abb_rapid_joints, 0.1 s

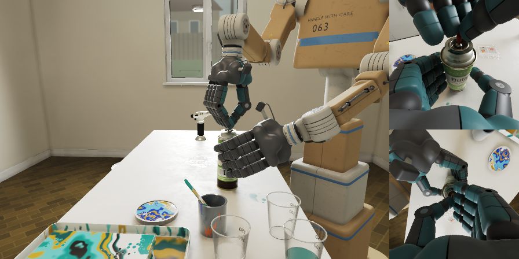R joints 51 -7 58 0 -101 43, 642 -52 217, 8 1 -100, 90 -42 7, 0, tips 0 -12 179, 43 9 182, 14 9 182, -14 8 182, -43 8 182. L joints 35 2 38 73 -56 -5, 648 -27 104, 33 -82 -47, -93 -37 0, 59, tips 0 52 180, 43 -32 183, 14 -33 183, -14 -32 183, -43 -32 183. Torso joints 643. Camera 1227 492 365, -62 -75 -22, -77 64 -1
T_ROB_R: MoveAbsJ [50.5,-6.8,58.4,0.1,-100.9,43.2], vmax, fine, tool0;
T_ROB_R: g_MoveTo 0.0;
T_ROB_R: Set_thumb [0.0,-11.9,179.4];
T_ROB_R: Set_index [42.7,8.5,182.2];
T_ROB_R: Set_middle [14.2,8.5,182.2];
T_ROB_R: Set_ring [-14.2,8.5,182.2];
T_ROB_R: Set_little [-42.7,8.5,182.2];
T_ROB_L: MoveAbsJ [35.5,1.7,38.1,73.0,-56.1,-4.8], vmax, fine, tool0;
T_ROB_L: g_MoveTo 58.7;
T_ROB_L: Set_thumb [0.0,52.1,179.9];
T_ROB_L: Set_index [42.7,-32.5,183.5];
T_ROB_L: Set_middle [14.2,-32.5,183.5];
T_ROB_L: Set_ring [-14.2,-32.5,183.5];
T_ROB_L: Set_little [-42.7,-32.4,183.5];
Set_torso [643.5];

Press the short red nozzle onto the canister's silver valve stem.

T_ROB_R: MoveAbsJ [50.4,-6.9,57.9,-0.1,-100.4,43.3], vmax, fine, tool0;
T_ROB_R: Set_thumb [0.0,-12.9,179.4];
T_ROB_R: Set_index [42.7,9.4,182.2];
T_ROB_R: Set_middle [14.2,9.5,182.2];
T_ROB_R: Set_ring [-14.2,9.4,182.2];
T_ROB_R: Set_little [-42.7,9.4,182.2];
T_ROB_L: MoveAbsJ [35.4,1.7,38.4,73.0,-56.2,-4.7], vmax, fine, tool0;
T_ROB_L: g_MoveTo 43.9;
T_ROB_L: Set_thumb [0.0,35.6,178.3];
T_ROB_L: Set_index [42.7,-24.7,181.4];
T_ROB_L: Set_middle [14.2,-24.8,181.4];
T_ROB_L: Set_ring [-14.2,-24.7,181.4];
T_ROB_L: Set_little [-42.7,-24.7,181.4];
